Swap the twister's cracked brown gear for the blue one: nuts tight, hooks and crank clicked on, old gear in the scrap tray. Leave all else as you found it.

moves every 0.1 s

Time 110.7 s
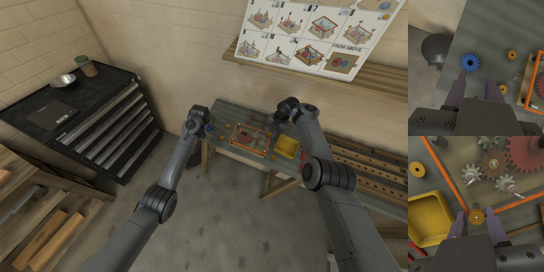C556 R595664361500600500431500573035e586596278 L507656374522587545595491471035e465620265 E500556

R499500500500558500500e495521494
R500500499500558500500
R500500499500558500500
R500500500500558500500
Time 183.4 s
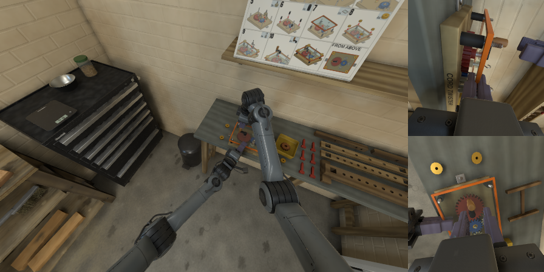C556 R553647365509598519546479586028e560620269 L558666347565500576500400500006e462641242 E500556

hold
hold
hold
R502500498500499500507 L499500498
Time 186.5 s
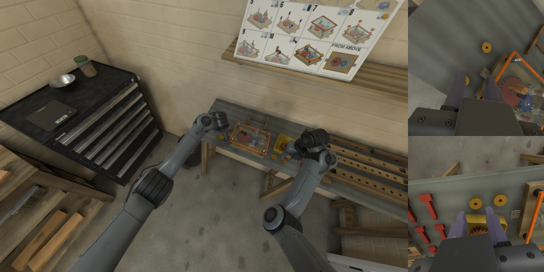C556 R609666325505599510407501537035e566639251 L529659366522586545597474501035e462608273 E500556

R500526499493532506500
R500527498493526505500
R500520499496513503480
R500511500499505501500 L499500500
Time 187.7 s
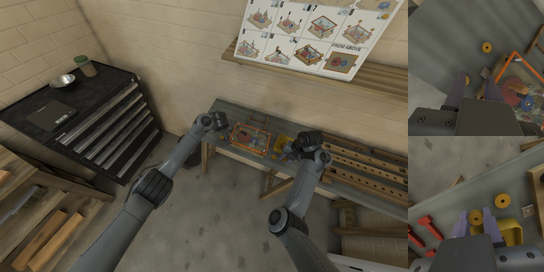C556 R609671325502600505422499563026e569640249 L529659366522586545597474501035e462608273 E500556

R498457513510484493500
R491469527504482496500
R483487539496482500500
R480496545491483503500
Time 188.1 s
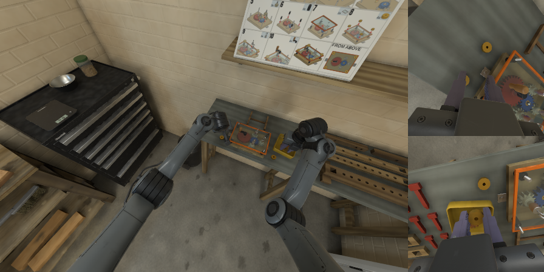C556 R605659336505599511409500540026e569633258 L529659366522586545597474501035e462608273 E500556

R479499545489484504500
R480501544492485503500
R483501541497487501500e520458525
R487501532501490501500
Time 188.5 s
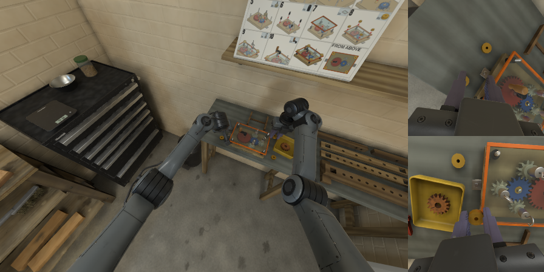C556 R597659355500600499402500518026e579614272 L529659366522586545597474501035e462608273 E500556

R490502523501492501500
R495501513501496500500
hold
R500501500
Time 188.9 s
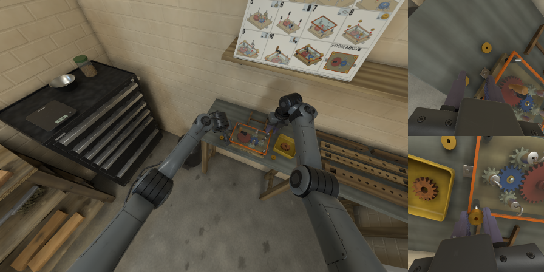C556 R595659361500600500401500511026e581606275 L529659366522586545597474501035e462608273 E500556

hold
hold
R500502500
R499504500
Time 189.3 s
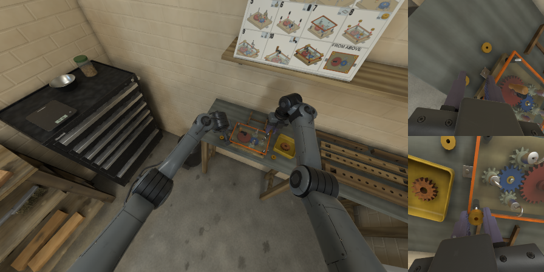C556 R594659361500600500401500512026e581606275 L529659366522586545597474501035e462608273 E500556

R499507500e503494502
R500508500
hold
R500502500
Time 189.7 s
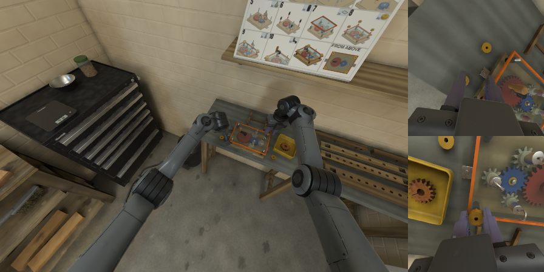C556 R594662361500600500401500512026e582605275 L529659366522586545597474501035e462608273 E500556

hold
hold
hold
hold
R500504500
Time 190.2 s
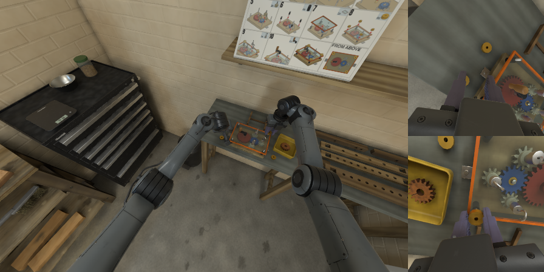C556 R594662361500600500401500512026e582605275 L529659366522586545597474501035e462608273 E500556

R500507500500504500500
R500506500500525500500
R500502500500547500500
R500501500500557500500
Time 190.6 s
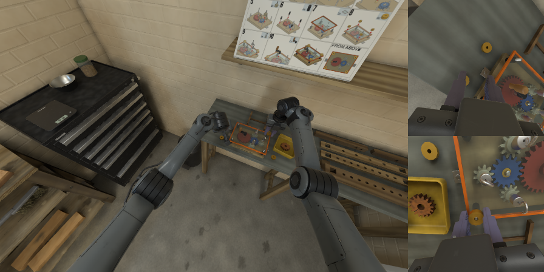C556 R594664361500600500411500546026e581608274 L529659366522586545597474501035e462608273 E500556

R500502500500559500500
R500502500500559500500
R499502500500559500500
R499502500500560500500
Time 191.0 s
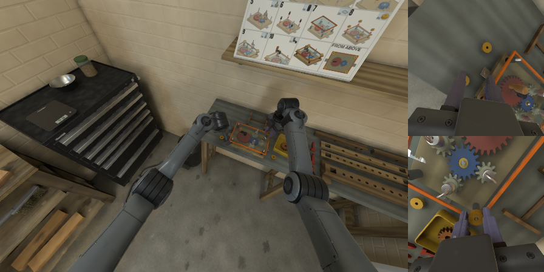C556 R594664361500600500480500598026e577613273 L529659366522586545597474501035e462608273 E500556

R499502500500560500500
R499502500500559500500
R499502501500559500500
R499502501500560500500e493491507
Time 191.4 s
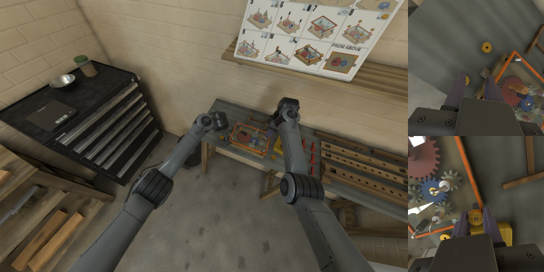C556 R594664361500600500565500576026e575613273 L529659366522586545597474501035e462608273 E500556

R499502501500559500500
R499502501500559500500
R499502501500560500500
R500502501500560500500
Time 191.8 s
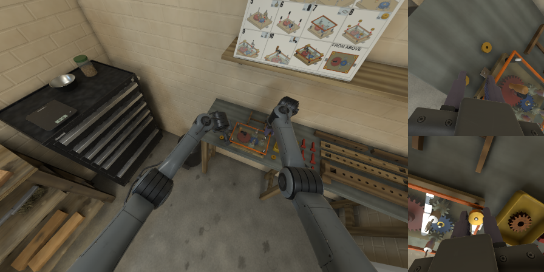C556 R594664361500600500600500497026e572607277 L529659366522586545597474501035e462608273 E500556

R500502501500559500500
R500502501500559500500
R500502501501560500500
R500502501500560500500
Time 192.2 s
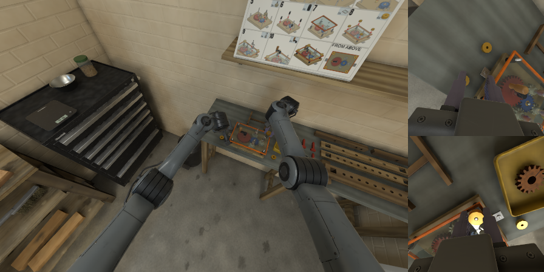C556 R594664361500600500560500420026e570597281 L529659366522586545597474501035e462608273 E500556

R500502501500559500500
R500502501500559499500e499496501
R500502501500559499500
R500502501500560499500e500501500
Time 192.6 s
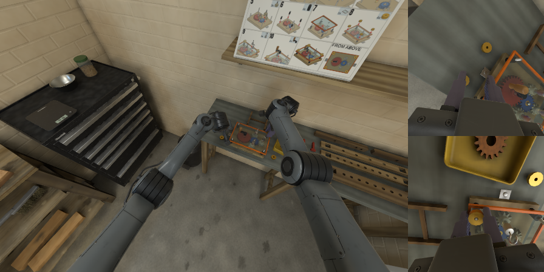C556 R594664361500600500475500403026e570592282 L529659366522586545597474501035e462608273 E500556

R500502501500560500500e500504499
R500502500500559500500e500503499
R500502500500559500500e500503499
R500502500500559500500
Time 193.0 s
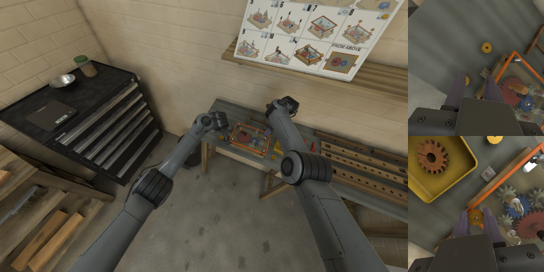C556 R594664361499600500409499459026e570593282 L529659366522586545597474501035e462608273 E500556

R500502500500560499500e500501500
R500502500500560499500
R500502500500556500510e500496501
R500502500500541500509e500500500
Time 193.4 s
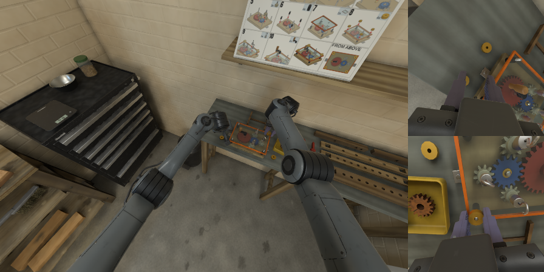C556 R594664361499600500411500545026e570592282 L529659366522586545597474501035e462608273 E500556

R500502500500524499500e499507498
R499501500500511500500
hold
R500500501
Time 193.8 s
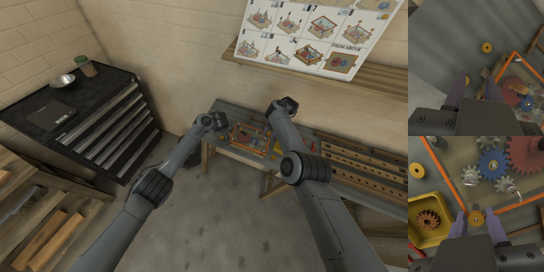C556 R594665361500600500423500564035e570594282 L529659366522586545597474501035e462608273 E500556

hold
hold
hold
R500499500500475500500
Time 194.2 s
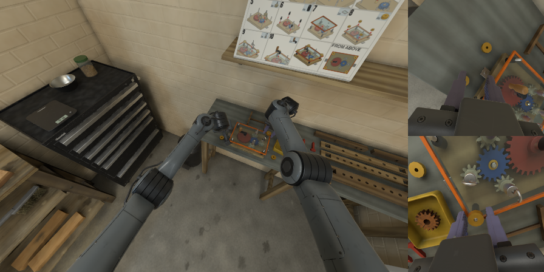C556 R594665361500600500420500560035e570594282 L529659366522586545597474501035e462608273 E500556

R500499500500450500500e500516495
R500501500500442500500
R500501499500441500500
R500500500500441500500
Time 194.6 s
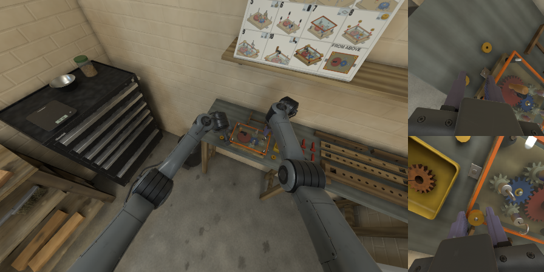C556 R594664361500600500403500476035e571601279 L529659366522586545597474501035e462608273 E500556

R500500500500441500500
R500500500500441501500
R500500500500442501500
R500501500501442500500
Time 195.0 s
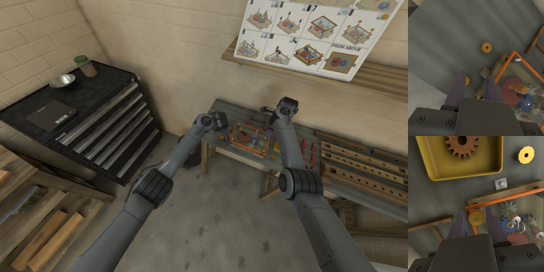C556 R594664361500600500459500409035e573609275 L529659366522586545597474501035e462608273 E500556

R500501500501442500500
R500500500500442500500
R501499500500441501500
R500500500500441501500
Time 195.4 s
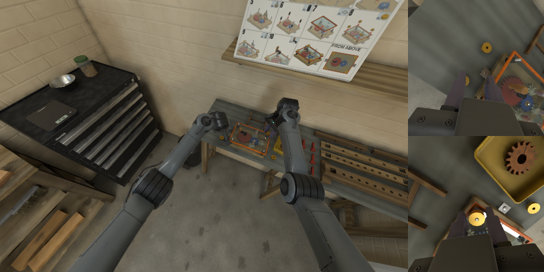C556 R594664361500600500546500411035e576613273 L529659366522586545597474501035e462608273 E500556

R500501500500442500500
R500500500500442500500
R500500500500442500500
R500500500500442500500e510487505
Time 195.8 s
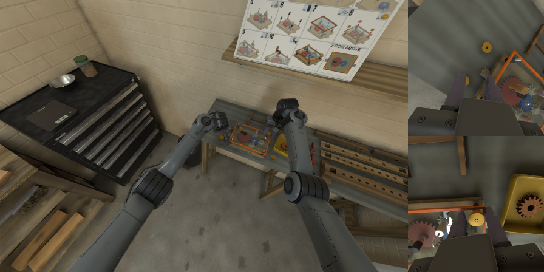C556 R594665361500600500598500480035e578612273 L529659366522586545597474501035e462608273 E500556

R500500500500441500500
R500499501500441501500
R500500500499442501500
R500499500500442500500
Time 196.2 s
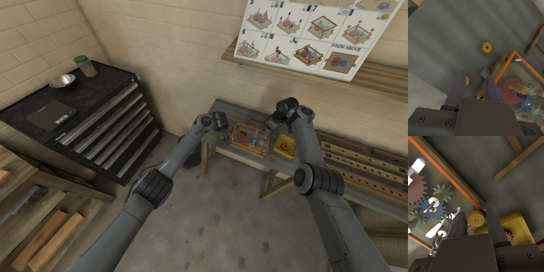C556 R594665361500600500577500564035e583603276 L529659366522586545597474501035e462608273 E500556

R500499500500442500500
R499500500500442500500
R500500500500441500500
R500500500500441500500
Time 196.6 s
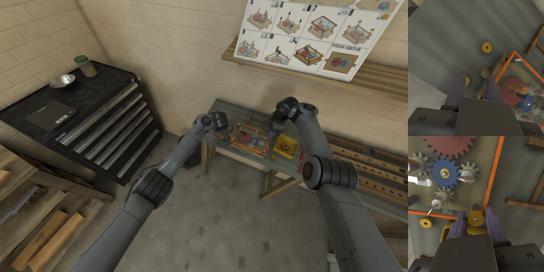C556 R594665361500600500498500600035e585594278 L529659366522586545597474501035e462608273 E500556

R500500500500441500500e500497501
R500500500500441500500e500501500
R500501499500441500500e501503499
R501500500500442500500e501499500
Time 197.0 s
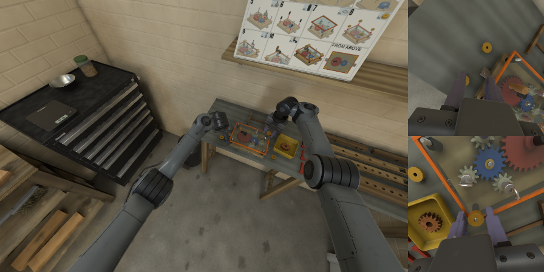C556 R594664361500600500420500561035e586593279 L529659366522586545597474501035e462608273 E500556

R500500500500445500480e501498500
R500499501500459500500
R500500500500476500500
R500500500500489500500
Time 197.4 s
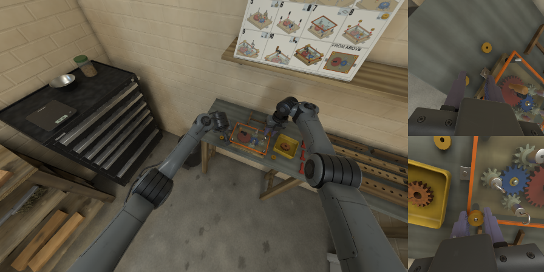C556 R594664361500600500401500512025e586592279 L529659366522586545597474501035e462608273 E500556

hold
hold
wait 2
R500499501500525500500e500507498
R500499501500550500500
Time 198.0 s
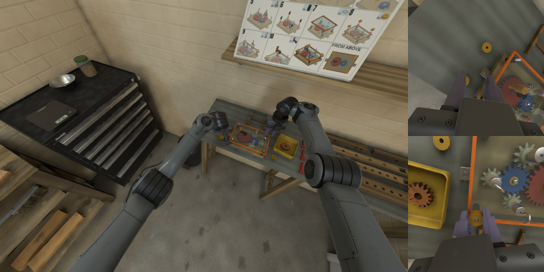C556 R594664361500600500403500525024e586593279 L529659366522586545597474501035e462608273 E500556

R499499501500559500500
R499499501500559500500
R499499501500559500500e495520494
R500499501500559500500
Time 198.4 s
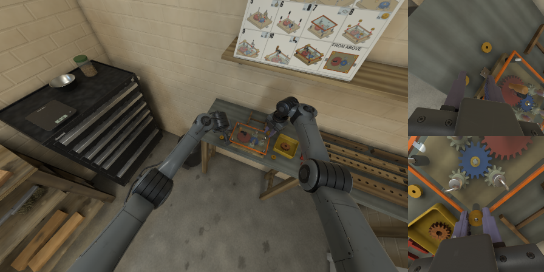C556 R594664361500600500460500591024e584600277 L529659366522586545597474501035e462608273 E500556

R500499501500559500500
R500499501500559500500
R499499501500559500500
R499499501500559500500
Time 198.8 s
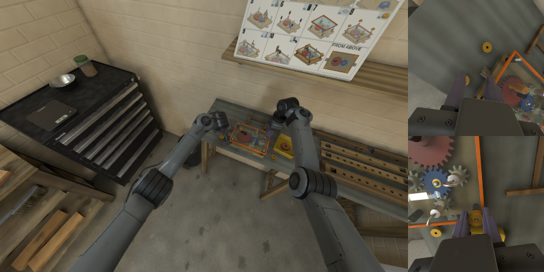C556 R594664361500600500546500589024e580609274 L529659366522586545597474501035e462608273 E500556

R499499501500559500500
R500499501500559500500
R500499501500559500500
R499499501500559500500
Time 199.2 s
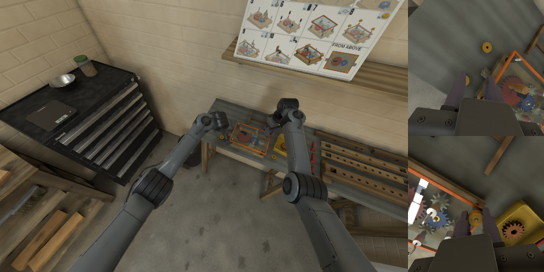C556 R594664361500600500598500519024e577613273 L529659366522586545597474501035e462608273 E500556

R499499501500559500500
R499499501500559500500
R500499501500559500500
R500499501500559500500
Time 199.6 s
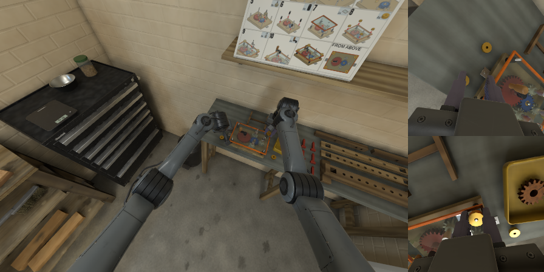C556 R594664361500600500576500435024e575612274 L529659366522586545597474501035e462608273 E500556

R499499501500559500500
R499499501500559500500
R500499501500559500500
R500499501500559500500
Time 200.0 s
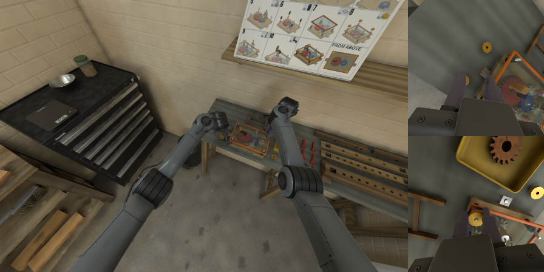C556 R594664361500600500496500400024e572606277 L529659366522586545597474501035e462608273 E500556

R500499501500559500500
R500499501500559500500
R500499501500559500500
R500499501500559500500
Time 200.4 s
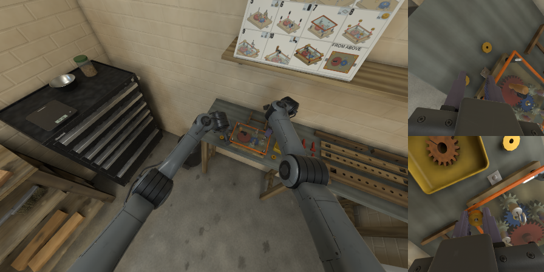C556 R594665361500600500419500441024e570596281 L529659366522586545597474501035e462608273 E500556

R500499501500559500500e500492502
R500499501500559500500e500496501
R500499501500559500500e500500500
R500499501500556500511
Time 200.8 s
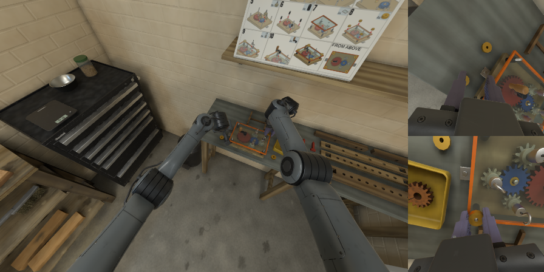C556 R594665361500600500403500526024e570593282 L529659366522586545597474501035e462608273 E500556

R500499501500541500500
R499499501500523500500
R499499501500510500500
R500500500
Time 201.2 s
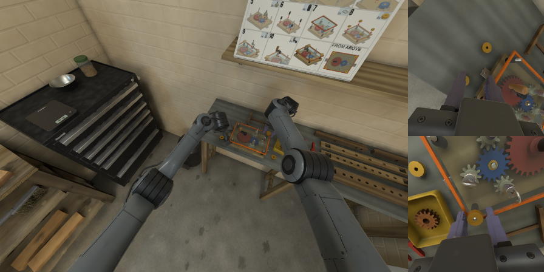C556 R594664362500600500423500563035e570591282 L529659366522586545597474501035e462608273 E500556

hold
hold
hold
hold
R500500500500475500500e500508498
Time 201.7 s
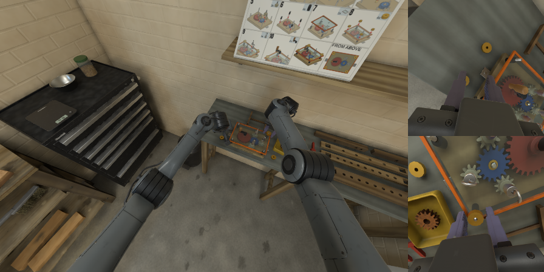C556 R594665361500600500423500563035e570591282 L529659366522586545597474501035e462608273 E500556

R500500500500450500500
R500501499500442500500
R500500500500442500500
R500500500500441500500e503521493
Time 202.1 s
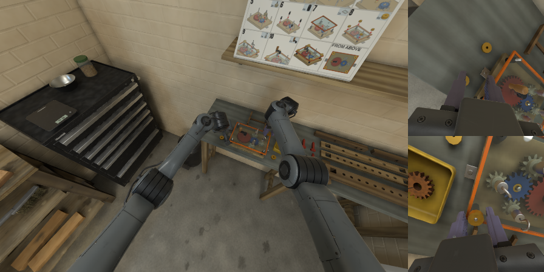C556 R594665361500600500401500487035e570598281 L529659366522586545597474501035e462608273 E500556

R500500500500441500500
R500501500500441500500
R500500500500441500500
R501500500500442500500
